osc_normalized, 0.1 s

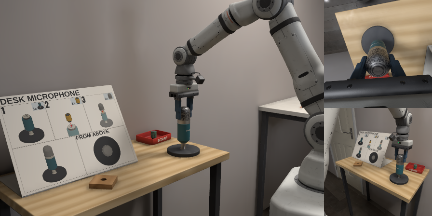R 577 -97 949, 0 0 -100, 29 96 0, 46. Camera -43 1060 1236, 52 -83 -19, -85 -53 0

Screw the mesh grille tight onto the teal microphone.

[0.000, -0.001, 0.000, 0.011, -0.008, -0.332, 0.34]
